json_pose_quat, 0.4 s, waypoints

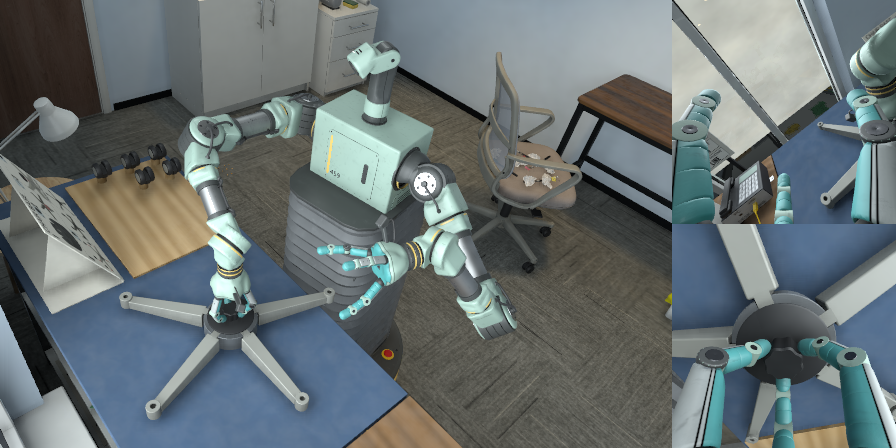R 526 -13 74, 0 0 -100, 53 -85 0, 36, tips 0 -25 145, 22 13 145, -24 12 145. L 476 250 367, 88 -47 -8, -47 -88 -4, 142, tips 0 82 147, 71 -41 147, -71 -41 147. Base. Camera 1128 633 1172, -64 -40 -66, -62 78 12
{"right": {"position": [0.526, -0.013, 0.074], "rotation": [0.001, -0.962, -0.274, 0.001], "gripper": 0.036, "thumb": [0.000, -0.025, 0.145], "index": [0.022, 0.013, 0.145], "middle": [-0.024, 0.012, 0.145]}, "left": {"position": [0.476, 0.250, 0.367], "rotation": [0.152, 0.708, -0.191, 0.662], "gripper": 0.142, "thumb": [0.000, 0.082, 0.147], "index": [0.071, -0.041, 0.147], "middle": [-0.071, -0.041, 0.147]}, "base": [0.000, 0.000, 0.000]}

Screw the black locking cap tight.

{"right": {"position": [0.526, -0.014, 0.077], "rotation": [0.001, -0.918, -0.397, 0.002], "gripper": 0.044, "thumb": [0.000, -0.030, 0.146], "index": [0.026, 0.016, 0.146], "middle": [-0.028, 0.015, 0.146]}, "left": {"position": [0.478, 0.250, 0.366], "rotation": [0.152, 0.709, -0.191, 0.662]}}
